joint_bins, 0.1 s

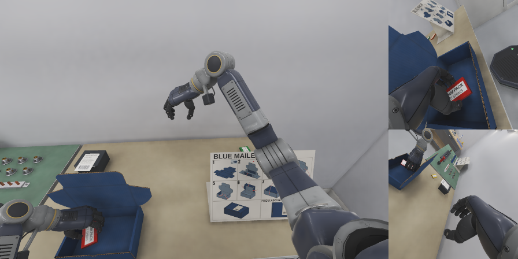R joints 19 76 -35 68 67 -92 -45, 616 -101 1255, 25 -3 -97, 29 96 4, 45, tips 15 17 125, 21 77 125, 4 77 125, -12 77 122, -27 79 109. L joints 66 36 -60 78 68 -95 -85, 432 286 934, 0 0 -100, -15 99 0, 45, tips 15 -16 124, 21 -75 125, 4 -75 126, -13 -73 121, -28 -70 109. Torso joints 719. Base. Camera 118 -21 1592, 75 -20 -62, -26 -97 0

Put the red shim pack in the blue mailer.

128 128 128 128 128 128 128 119 128 128 128 128 128 128 128 128 128 128 128 128 128 128 128 127 126 127 122 126 132 122 78 128 128 128 128 128 128 128 128 128 128 128 128 128 128 128 128 128 128 128
